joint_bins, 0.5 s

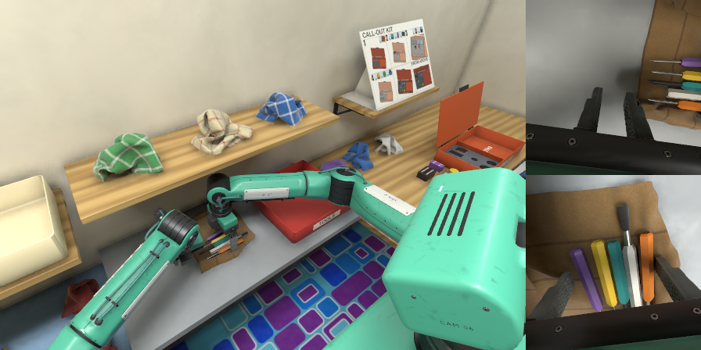R joints 81 11 -82 74 -100 94 -28, 656 15 857, 0 0 -100, -100 -1 0, 101. L joints 77 42 -74 110 64 -90 62, 619 173 908, 36 -2 -93, -5 -100 0, 27. Torso joints 545. Base. Camera 65 281 1605, 64 -46 -61, -59 -81 -1

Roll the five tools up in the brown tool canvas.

128 127 128 123 128 128 125 219 128 128 128 128 128 128 128 63 128 128 128 128
